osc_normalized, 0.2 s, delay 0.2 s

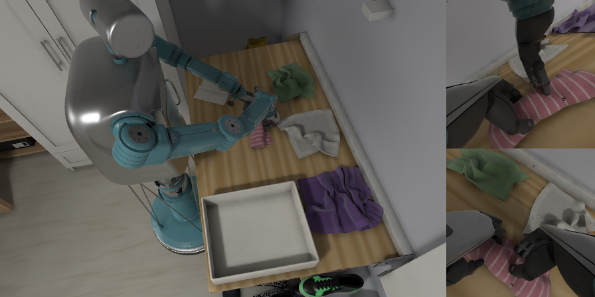R 465 92 813, -48 22 -85, 86 -3 -50, 26, tips 15 27 124, 21 67 126, 4 68 125. L 449 155 805, 1 -21 -98, -100 3 -1, 40, tips 15 -19 124, 21 -73 126, 4 -77 125. Base. Camera 257 -713 1915, 1 55 -84, 98 -18 -11

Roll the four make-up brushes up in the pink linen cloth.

[0.003, 0.001, 0.001, -0.013, 0.028, 0.014, 0.33, 0.000, -0.024, 0.001, 0.000, 0.023, 0.000, 0.000, 0.016, 0.000, 0.000, 0.000, 0.000, 0.000, 0.000, 0.000, 0.48, 0.000, 0.000, 0.000, 0.000, 0.000, 0.000, 0.000, 0.000, 0.000, 0.000, 0.000, 0.000]
